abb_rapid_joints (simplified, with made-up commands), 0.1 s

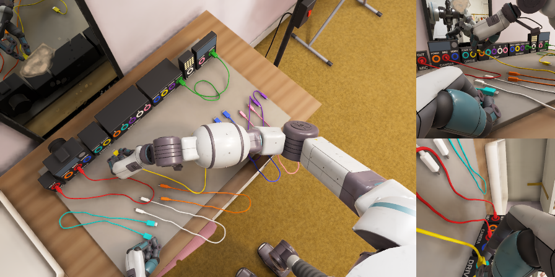R joints 64 20 -54 100 30 -49 -46, 785 117 87, 77 0 -64, 1 100 1, 2, tips 22 43 153, 24 74 156, 9 56 79. L joints 2 14 19 126 65 -65 -14, 484 238 -6, 14 -57 -81, -94 18 -28, 0, tips 48 -78 127, 30 -52 80, 8 -50 80. Torso joints 482. Base. Camera 374 84 1095, 22 -22 -95, -70 -71 0
T_ROB_R: MoveAbsJ [64.0,20.1,-54.1,99.8,30.4,-49.0,-45.6], v10, fine, tool0;
T_ROB_R: g_MoveTo 2.1;
T_ROB_R: Set_thumb [21.6,42.7,153.0];
T_ROB_R: Set_index [24.1,74.1,155.6];
T_ROB_R: Set_middle [8.6,56.3,78.8];
T_ROB_L: MoveAbsJ [1.9,14.0,18.7,125.7,64.9,-64.8,-14.0], v10, fine, tool0;
T_ROB_L: g_MoveTo 0.0;
T_ROB_L: Set_thumb [47.8,-78.4,126.6];
T_ROB_L: Set_index [29.6,-52.4,80.1];
T_ROB_L: Set_middle [7.6,-49.8,79.6];
Set_torso [481.5];
Set_base [0.0,0.0,0.0];

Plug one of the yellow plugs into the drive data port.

T_ROB_R: MoveAbsJ [65.0,19.4,-54.8,95.4,32.7,-45.7,-47.9], v200, fine, tool0;
T_ROB_R: g_MoveTo 0.0;
T_ROB_R: Set_thumb [24.8,66.5,144.2];
T_ROB_R: Set_index [28.2,49.4,145.8];
T_ROB_R: Set_middle [8.7,55.6,78.7];
T_ROB_L: MoveAbsJ [1.9,13.7,18.7,124.2,66.1,-64.7,-14.6], v60, fine, tool0;
T_ROB_L: Set_thumb [46.5,-79.1,125.7];
T_ROB_L: Set_index [29.7,-52.7,79.8];
T_ROB_L: Set_middle [7.6,-49.2,81.7];
